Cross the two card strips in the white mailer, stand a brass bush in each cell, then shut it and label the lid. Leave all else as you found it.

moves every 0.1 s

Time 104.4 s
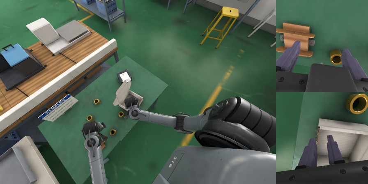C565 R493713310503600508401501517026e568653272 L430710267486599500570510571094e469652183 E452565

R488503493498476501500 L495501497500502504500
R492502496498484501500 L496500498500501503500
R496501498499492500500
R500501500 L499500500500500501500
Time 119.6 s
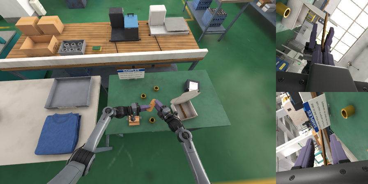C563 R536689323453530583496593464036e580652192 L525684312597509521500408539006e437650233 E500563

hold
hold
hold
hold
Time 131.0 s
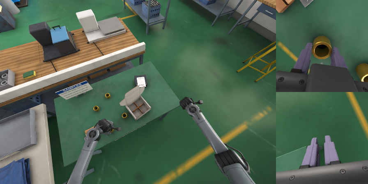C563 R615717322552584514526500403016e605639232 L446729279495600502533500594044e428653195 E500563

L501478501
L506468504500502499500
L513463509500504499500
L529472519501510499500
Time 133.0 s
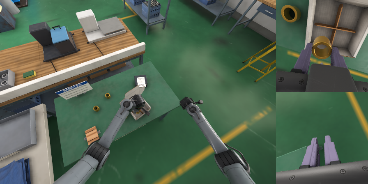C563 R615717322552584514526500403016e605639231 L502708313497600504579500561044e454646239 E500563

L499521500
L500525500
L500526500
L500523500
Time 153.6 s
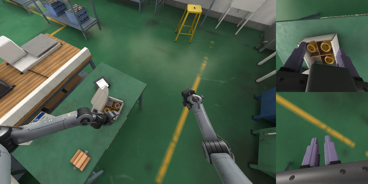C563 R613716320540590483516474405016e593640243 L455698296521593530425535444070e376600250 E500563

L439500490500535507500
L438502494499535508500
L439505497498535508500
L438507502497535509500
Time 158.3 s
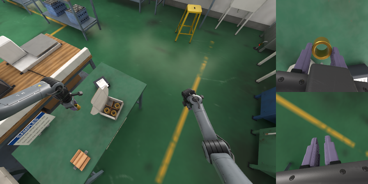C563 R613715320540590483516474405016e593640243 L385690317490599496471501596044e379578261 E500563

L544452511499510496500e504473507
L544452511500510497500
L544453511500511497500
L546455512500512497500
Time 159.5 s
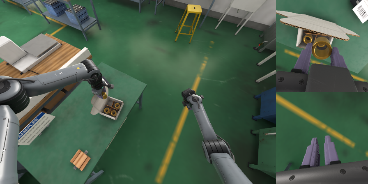C563 R613716320540590483516474405016e593640244 L438680334492600502529501596044e407572282 E500563

L502562508502507504500
L502558507502506503500
L500544506502504503500
L499528504502503502500
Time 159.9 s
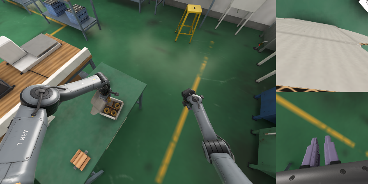C563 R613716320540590483516474405016e592640244 L440704337487599505537501593044e420588285 E500563

L499513503
hold
hold
hold
hold
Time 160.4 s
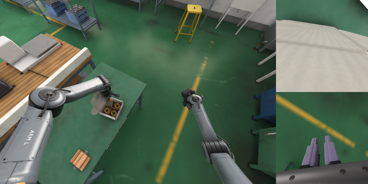C563 R613716320540590483516474405016e592640244 L439708338486599506539500592044e421591284 E500563

L498507501
L497516502500501501500
L498523501
L500525501
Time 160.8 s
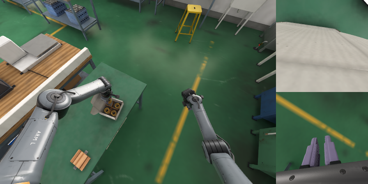C563 R613716320540590483516474405016e593640244 L439713338485599506539500592044e425596284 E500563

L500525500
L500523500
L500519500
L500515501
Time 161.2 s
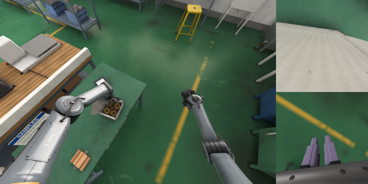C563 R613716320540590483516474405016e592640244 L439725338485599506539500592044e433605281 E500563

L500511501
L499509501500500500510
L500505500500500500505
hold
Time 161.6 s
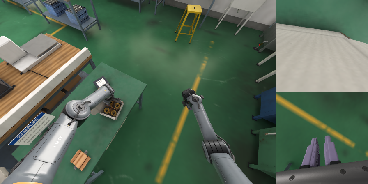C563 R613716320540590483516474405016e592640244 L439729338485599506539500592044e437610279 E500563

hold
hold
hold
hold
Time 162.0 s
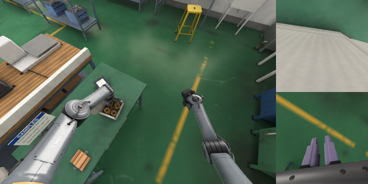C563 R613716320540590483516475405016e592640244 L439729338486599506539500592049e437610279 E500563

hold
L500500500
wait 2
R496498503500500502500 L499491500
R493495506500500504500 L499480500
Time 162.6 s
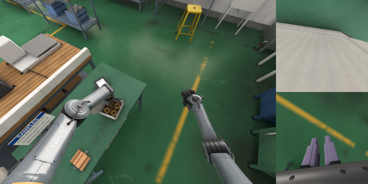C563 R613715320539590483516475405016e592640244 L439727338486599506539500592049e435608280 E500563

R488493509500499506500 L500469500
R486491511501499508500 L503465493499501499500
R483488513501499510500 L513468475496502496500
R480487515500499511500 L522473458493503495500
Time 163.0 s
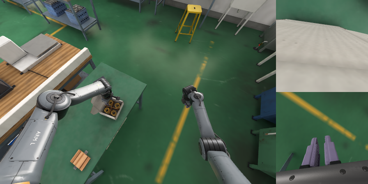C563 R607711325528595484521478405016e588640246 L441713333488599504541501591049e421594283 E500563

R482488514500500510500 L526476450493503494500
R486490512500500509500 L526479450493503494500
R488493508500499507500 L520485460494503495500
R491494506501499505500 L513491474495502497500
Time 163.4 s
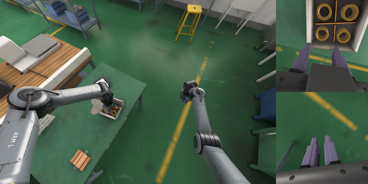C563 R600707330516597484524481405016e583638251 L451705315495600496545505589049e410586282 E500563

R495497504 L507495487
hold
hold
hold
hold
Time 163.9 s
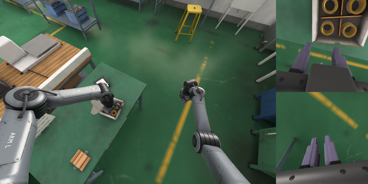C563 R599706331513598485525482405016e582638252 L453703310497600493546507588049e409586282 E500563

hold
hold
L501501500
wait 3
B500500501
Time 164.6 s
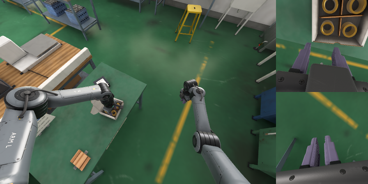C563 R599706331513598485525482405016e582638252 L453703310497600493546507588049e410586282 E500563

B501499506
B502496515
B503494525
B504492535
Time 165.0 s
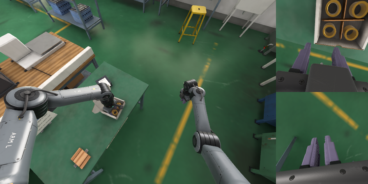C563 R599706331513598485525482405016e582638252 L453703310497600493546507588049e410586282 E500563

B505490545
B506488554
B507486561
B508485567
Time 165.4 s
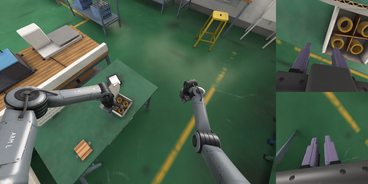C563 R599706331513598485525482405016e582638254 L453703310497600493546507588049e408586280 E500563

B508484571
B509484575
B510483577
B510483577
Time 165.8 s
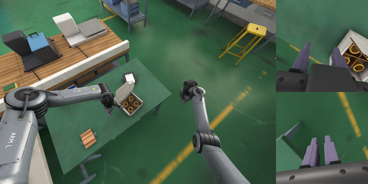C563 R599706331513598485525482405016e582638252 L453703310497600493546507588049e410586282 E500563

B509483576
R500500499 B508484574
B508485571
B508486565
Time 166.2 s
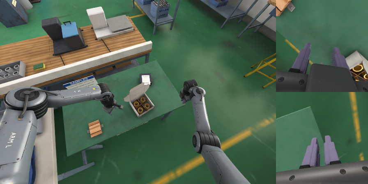C563 R599706331513598485525482405016e581638255 L453703310497600493546507588049e408586280 E500563

B507487558
B506488551
B505490543
B504493533
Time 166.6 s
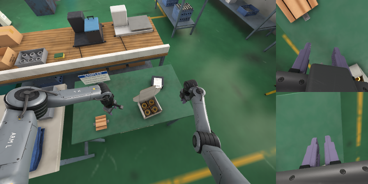C563 R599706331513598485525482405016e582638252 L453703310497600493546507588049e410586282 E500563

B502495523
B501497513
hold
hold
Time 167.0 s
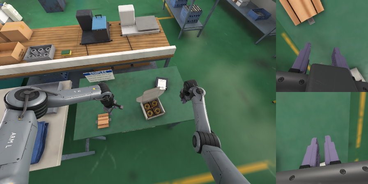C563 R599706331513598485525482405016e582638252 L453703310497600493546507588049e410586282 E500563

hold
hold
hold
R494496502500501501504 L507497503501497500471
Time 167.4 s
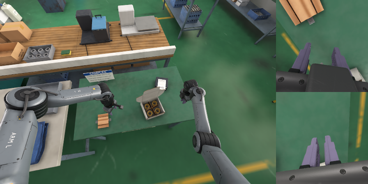C563 R599706331513598485525482405016e582638252 L453703310497600493546507588049e410586282 E500563

R486491505499502502500 L515494506501493500500
R475484509498503504500 L527488512502487500500
R465478513498503506500 L538483517503482499500
R459474516499503507500 L545480521503478497500
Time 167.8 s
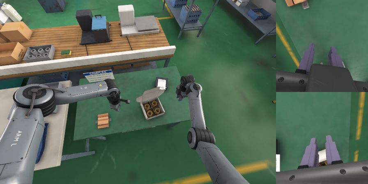C563 R586698336505598482522482404020e576636256 L467697316499600496525504597027e416586284 E500563

R456473519500502509500 L550478523503476495500
R455474521502500510500 L551477524503475493500
R456475523504498510500 L550477524503475492500
R460477524506495510500 L546478522502476490500
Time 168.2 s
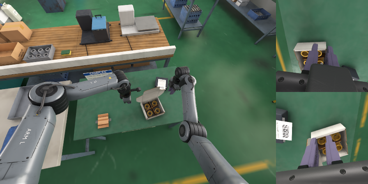C563 R569688344493599486524488404020e566631263 L487688325509600501491499600020e427586287 E500563

R466480523507493510500 L541480520502479490500
R475486517506495508500 L529486515502485492500
R485492510504497505500 L518491509501491495500
R493497504502498502500 L508496504
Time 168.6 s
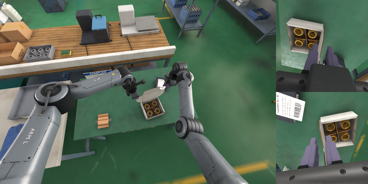C563 R557681352482598493532499405020e561627267 L500681332520598507467500594020e431587287 E500563

R498499502
hold
hold
R501508500 L503507502
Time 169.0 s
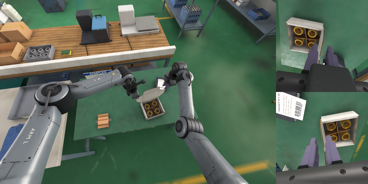C563 R557681352482598494533500406020e560627267 L501681333520598507467500594020e431587287 E500563

R501517500500501500500 L506516504500501500500
R499523498 L507523503
R496525498 L506525502
R495523498 L504523502
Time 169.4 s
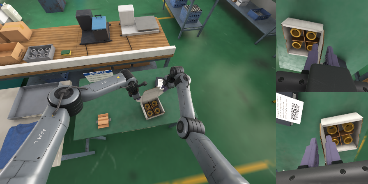C563 R556692352482598493532500405020e562627267 L504691334520598506468500595020e438592287 E500563

R497518499500501500480 L504519502501499500480
R498510498500506500500 L504511499501493499500
R500503496500513500500 L503503497500485500500
R500501493500521501500 L503500494500476500500
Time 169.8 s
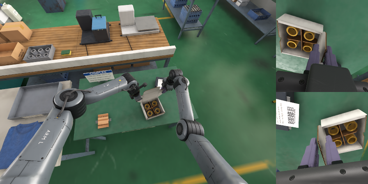C563 R555695350481598496519500402018e562629265 L505695333519598510453500588008e440596285 E500563

R501500492500527500500 L505500492500469500500
R500500490500530500500 L506500492500466500500
R498501491500532500500 L507500493499465500500
R497500491500532500500 L508500494499465500500
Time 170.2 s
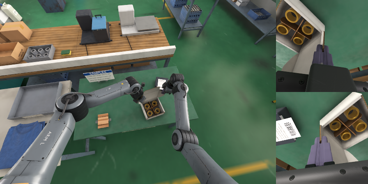C563 R555695347481598504478500402002e558638255 L508695330513598518419500559002e439600284 E500563

R496501492500532500500 L509500495499465500500
R495500492499532500500 L510500496499465500500
R495501493499532500500 L511500497499466500500
R494501494500531500500 L511500498499466500500
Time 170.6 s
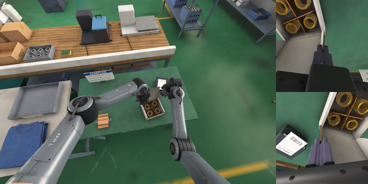C563 R553695343486598514431500428002e555643246 L512695329500598522400500502002e448604282 E500563

R494501494500530500500 L511500499500467499500
R495501496500524500500 L509500500500474499500
R496501498499516500500 L507500500499482500512
R498501499499508500500 L505500500499490499500
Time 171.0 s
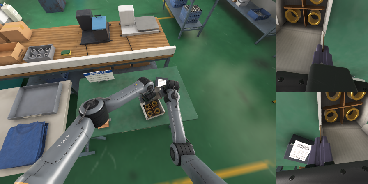C563 R551695341491598517412500453002e556646241 L515695329492598520406499467002e459606279 E500563

R500501500
hold
hold
hold
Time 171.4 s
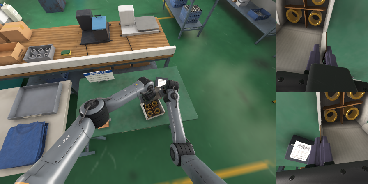C563 R551695341491598518411500454002e556646241 L515695329493598520406500466014e460606279 E500563

R500501500500501500500 L500500500500502500500
R499501500500506500500 L499500500500508500500
R498501499500511500500 L496500499500514500500
R498501499500511500500 L493497498500523500500
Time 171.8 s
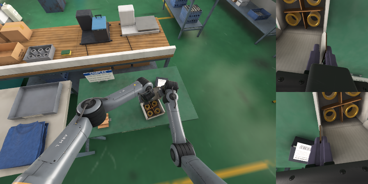C563 R550695340493598519407500463002e556646240 L514695329496598521402500482014e457606280 E500563

R499501500500507500500 L492491498500528500500
R501501501499497500500 L497476497500520499500
R504501502500487500500 L506461497501511498500
R506501504500478500500 L518453505503515496500
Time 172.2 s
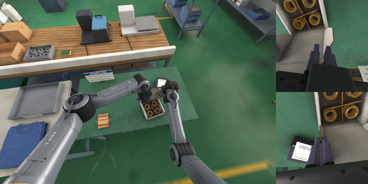C563 R550695341492598518409500458002e556646241 L514685327503597522400501508014e446601283 E500563

R508501505500470500500 L527454515504522493486
R508501507500466500500 L534461529506527488500
R507501508500467500500 L536473538508529485500
R505501507500471500500 L530492544510527482500
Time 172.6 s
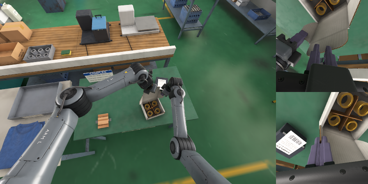C563 R553695343484598512439500421002e555643247 L528669338528593525412514546014e444593286 E500563

R504501506500476500500 L524507547510523481500
R502501503500485500500 L513512538508515485500
R500501501500492500500 L509511524506508490500
R501501500 L504509510503503495500
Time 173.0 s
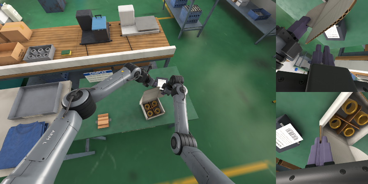C563 R555695345482598508460500408002e557640251 L535671355553581525431525568006e448596285 E500563

hold
hold
L500501500500500500500
hold
